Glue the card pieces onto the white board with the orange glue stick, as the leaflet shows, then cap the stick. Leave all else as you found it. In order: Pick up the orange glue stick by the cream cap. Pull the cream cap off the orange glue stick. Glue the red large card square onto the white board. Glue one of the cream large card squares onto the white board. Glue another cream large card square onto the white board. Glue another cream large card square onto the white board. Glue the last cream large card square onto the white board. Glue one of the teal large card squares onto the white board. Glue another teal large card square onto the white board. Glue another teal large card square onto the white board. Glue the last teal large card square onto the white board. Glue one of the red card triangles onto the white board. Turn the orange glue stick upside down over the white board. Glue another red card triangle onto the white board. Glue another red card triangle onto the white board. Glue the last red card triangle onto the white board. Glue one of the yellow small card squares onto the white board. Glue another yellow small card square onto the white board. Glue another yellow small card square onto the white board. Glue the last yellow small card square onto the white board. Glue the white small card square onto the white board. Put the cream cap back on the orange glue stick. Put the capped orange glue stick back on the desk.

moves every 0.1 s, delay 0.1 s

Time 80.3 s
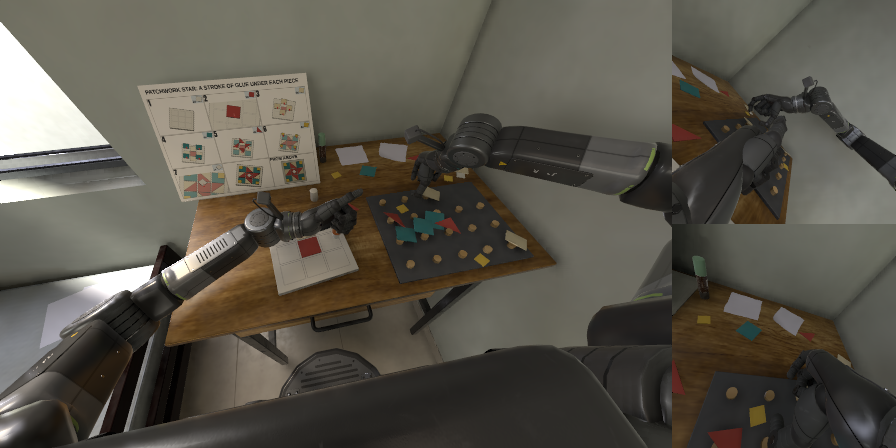C552 R557605367478597495522510597035t515513611i515581611m506544574r490541566l479540559e621546293 L514594321583499445445510417000t554400578i523453556m506463555r488465551l472461563e404603274 E490552

R545508515497512502500
R538511512497511502500
R524508508498507501500 L500498498
R510504503
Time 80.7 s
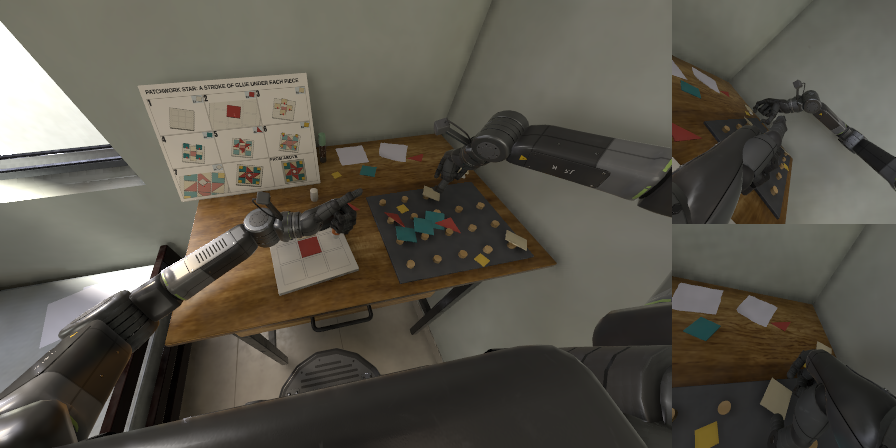C552 R572609372475597494535515592035t515513611i515581611m506544574r490541566l479540559e623547289 L514593321583499445445510417000t554400578i523453556m506463555r488465551l472461563e403603274 E490552

hold
hold
hold
hold
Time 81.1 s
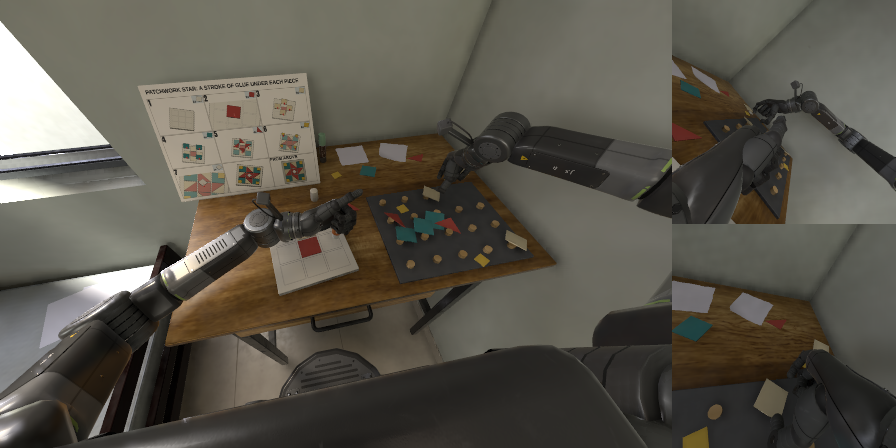C552 R573609373475597494535515592035t515513611i515581611m506544574r490541566l479540559e623547289 L514594321583499445445510417000t554400578i523453556m506463555r488465551l472461563e404603274 E490552

L499498499
R498498499 L498498499
hold
hold
hold
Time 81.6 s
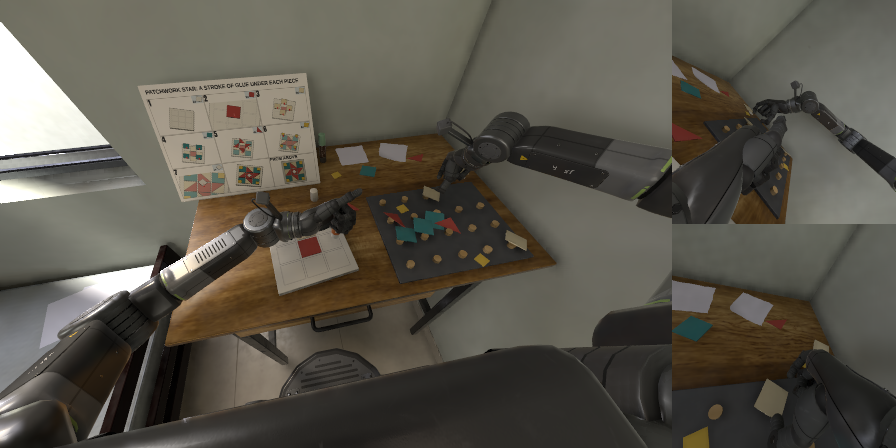C552 R572609373475597494535515592035t515513611i515581611m506544574r490541566l479540559e623547289 L513593321583499445445510417000t554400578i523453556m506463555r488465551l472461563e403603274 E490552

hold
R497510498500501500500
R496521497
R495523497500501500500
